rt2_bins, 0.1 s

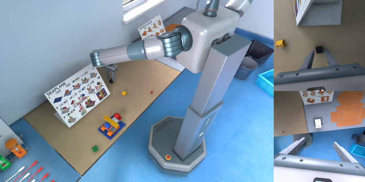R 414 -439 550, 0 0 -100, 0 -100 0, 128. L 609 328 40, 0 0 -100, 93 36 0, 47. Base. Camera -468 846 1168, 54 -40 -74, -59 -80 0

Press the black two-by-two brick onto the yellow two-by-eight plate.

0 128 128 128 128 128 128 0 128 128 125 128 128 128 162 128 128 128
